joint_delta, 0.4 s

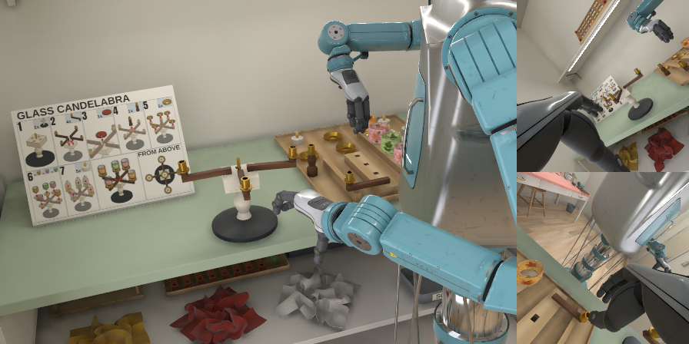R joints -10 62 7 114 99 -99 -94, 248 -358 191, 0 0 -100, -45 89 0, 27, tips 15 26 124, 21 68 126, 4 67 125. L joints -24 29 -13 133 45 -32 -28, 325 113 173, 39 -37 -84, -62 57 -54, 96, tips 15 12 123, 21 -106 124, 4 -106 125. Torso joints 418. Base. Camera 171 1050 763, 21 -87 -44, -98 -19 -8

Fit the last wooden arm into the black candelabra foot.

R453451455490414559455499t500500500i500499500m500500500
